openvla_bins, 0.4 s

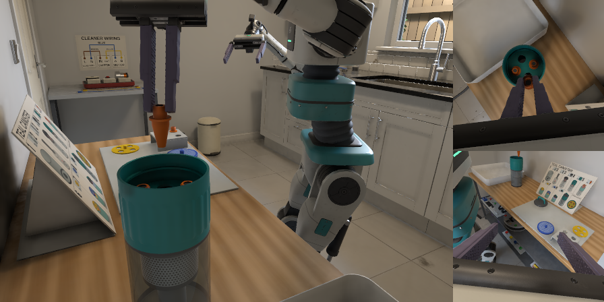R 62 -379 1312, -27 74 -62, -95 -8 32, 128. L -95 -67 451, -1 100 1, -100 -1 2, 18. Camera 429, 1 -94 -34

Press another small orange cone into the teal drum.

128 128 128 128 128 128 255 140 146 77 127 92 115 0
